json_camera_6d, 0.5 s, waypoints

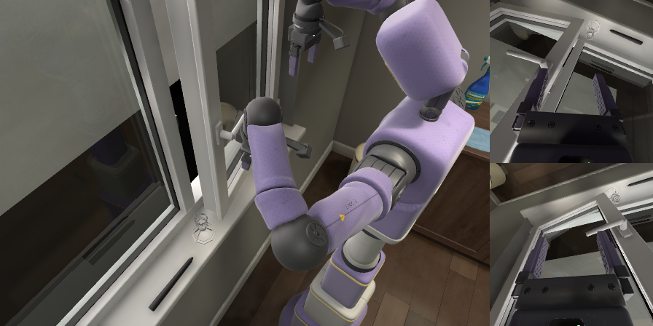R 143 -245 819, 1 66 75, -66 57 -49, 68. L 18 -24 741, -7 33 94, -45 83 -32, 62. Camera 1122, -1 -66 -75
{"right": {"position": [0.143, -0.245, 0.819], "rotation": [0.751, 0.489, -0.443, -0.660, 0.571, -0.488], "gripper": 0.068}, "left": {"position": [0.018, -0.024, 0.741], "rotation": [0.892, 0.443, -0.086, -0.446, 0.834, -0.325], "gripper": 0.062}}

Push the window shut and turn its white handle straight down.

{"right": {"position": [0.143, -0.245, 0.820], "rotation": [0.751, 0.490, -0.442, -0.660, 0.571, -0.488], "gripper": 0.068}, "left": {"position": [-0.011, -0.007, 0.786], "rotation": [0.960, 0.187, 0.210, -0.196, 0.980, 0.021], "gripper": 0.059}}
